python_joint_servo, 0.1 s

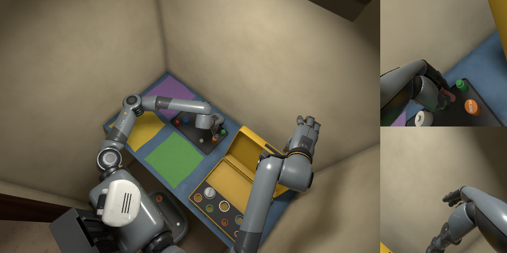R joints -30 145 61 79 121 -44 17, 648 -205 565, 44 16 -88, 83 29 47, 96, tips 17 -13 122, 29 106 123, 6 107 125, -18 107 121. L joints 73 55 -64 90 -123 71 -122, 641 107 114, 0 0 -100, -100 -8 0, 8, tips 17 -33 123, 24 -58 125, 6 -58 125, -13 -41 57. Torso joints 581. Camera 189 -209 1261, 27 33 -91, 77 -63 0
right.servo_j([-0.529, 2.532, 1.060, 1.386, 2.120, -0.772, 0.293])
right.gripper.move(0.096)
right.move_thumb(0.017, -0.013, 0.122)
right.move_index(0.029, 0.106, 0.123)
right.move_middle(0.006, 0.107, 0.125)
right.move_ring(-0.018, 0.107, 0.121)
left.servo_j([1.276, 0.968, -1.120, 1.574, -2.149, 1.234, -2.123])
left.gripper.move(0.008)
left.move_thumb(0.017, -0.033, 0.123)
left.move_index(0.024, -0.058, 0.125)
left.move_middle(0.006, -0.058, 0.125)
left.move_ring(-0.013, -0.041, 0.057)
torso.move(0.581)

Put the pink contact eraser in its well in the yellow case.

right.move_index(0.029, 0.106, 0.124)
left.servo_j([1.276, 0.987, -1.117, 1.689, -2.125, 1.236, -2.138])
left.gripper.move(0.000)
left.move_thumb(0.018, -0.046, 0.119)
left.move_index(0.024, -0.051, 0.123)
left.move_middle(0.006, -0.052, 0.122)
left.move_ring(-0.013, -0.042, 0.056)
